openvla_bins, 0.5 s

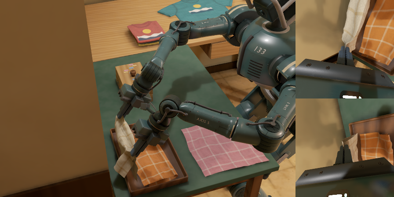R -98 63 1390, -54 74 40, 79 29 54, 2. L -42 179 1239, -54 74 39, 79 29 54, 2. Base. Camera 1062, -3 -77 -63

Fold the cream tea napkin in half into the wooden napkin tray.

154 144 155 127 123 131 0 155 144 155 127 124 132 0 128 128 128
